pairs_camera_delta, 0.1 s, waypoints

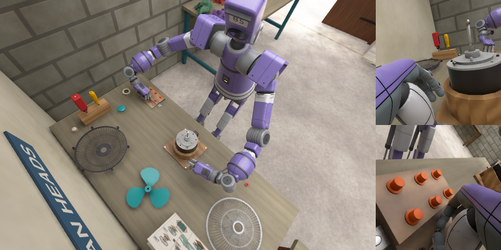R -308 -182 1281, -14 68 72, 93 34 -14, 0, tips 17 34 106, 19 55 107, 6 44 71, -10 40 63. L 43 211 987, -32 -4 95, 86 41 31, 46, tips 15 -16 124, 24 -77 126, 6 -77 126, -10 -40 66. Base. Camera 1040, 8 -50 -86

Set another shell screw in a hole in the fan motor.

R: position x=+1 y=-7 z=-12 rotation rx=+0.2 ry=-0.1 rz=-0.2 grip=-1 thumb thumb_x=+0 thumb_y=+2 thumb_z=-1 index index_x=+0 index_y=-1 index_z=+0 middle middle_x=+0 middle_y=+0 middle_z=+0 ring ring_x=+0 ring_y=+0 ring_z=+1 | L: position x=+1 y=+0 z=+0 rotation rx=-0.5 ry=+0.1 rz=-0.3 grip=+1 thumb thumb_x=+0 thumb_y=+0 thumb_z=+0 index index_x=+0 index_y=+0 index_z=+0 middle middle_x=+0 middle_y=-1 middle_z=+0 ring ring_x=+0 ring_y=+0 ring_z=-2 | base forward=+0 left=+1 turn_left=+0.1
